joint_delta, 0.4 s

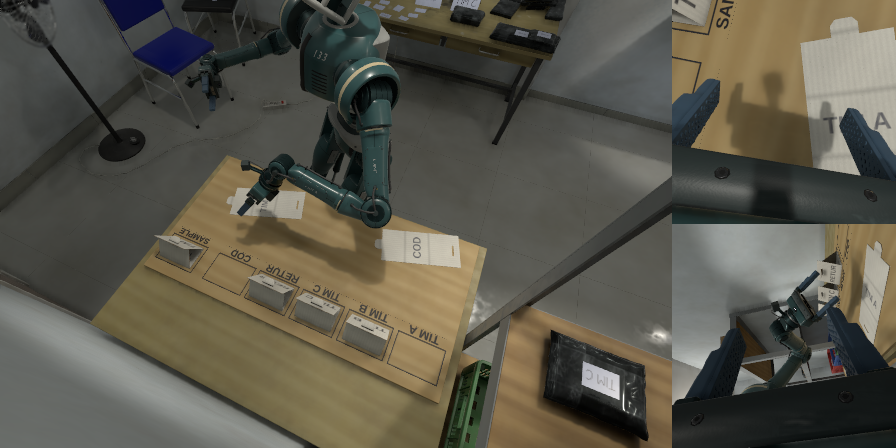R joints 3 49 -4 92 139 -70 1, 437 -252 217, 27 96 0, 0 0 -100, 70. L joints 22 50 -41 126 33 -70 3, 445 178 121, 56 -23 -80, -70 -65 -30, 104. Torso joints 454. Base. Camera 475 889 1050, -23 -47 -85, -90 44 0

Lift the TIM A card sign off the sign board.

L703416349388615375117500 B500500500
